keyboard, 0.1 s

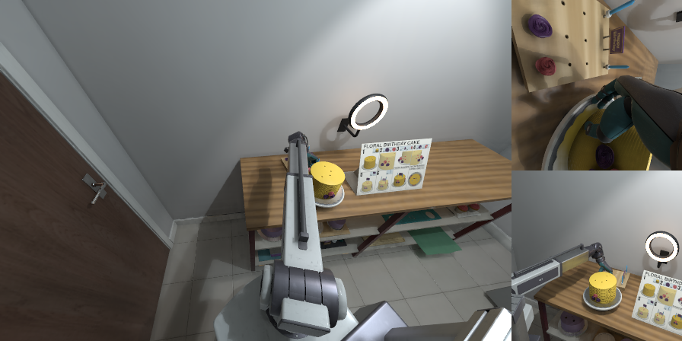R 316 726 708, 15 77 -62, 73 34 60, 37, tips 15 22 122, 24 74 123, 6 73 123, -8 31 78, -18 32 70. Base. Camera 1655, 0 71 71, 100 0 0

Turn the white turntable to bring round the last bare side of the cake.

> a6 r3 w1 q2 z2 index 0 -1 0
